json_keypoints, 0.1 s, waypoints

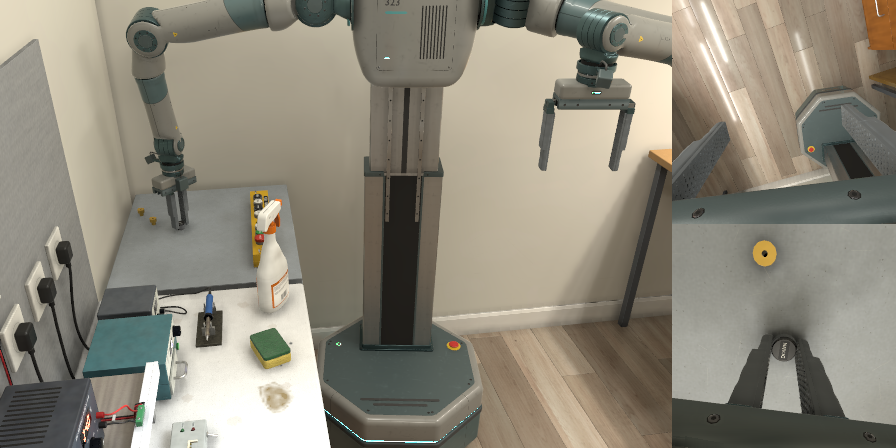R -13 -682 23, 0 0 -100, -81 58 0, 27. L 501 303 443, 0 0 -100, 0 -100 0, 128. Base. Camera 1694 -130 948, -88 -4 -48, -4 100 -1
{"right": {"points": [-12.8, -681.7, 143.4, 6.1, -695.9, 23.4, -32.1, -668.6, 23.3]}, "left": {"points": [501.5, 303.4, 563.0, 501.2, 229.5, 443.0, 501.2, 377.5, 443.1]}, "base": [0.0, 0.0, 0.000]}

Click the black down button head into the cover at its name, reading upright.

{"right": {"points": [-13.1, -681.4, 165.0, -4.2, -687.3, 45.0, -21.3, -675.1, 45.0]}, "left": {"points": [501.1, 303.8, 563.0, 501.0, 229.7, 443.1, 501.0, 377.7, 443.0]}, "base": [-0.1, 0.0, 0.001]}
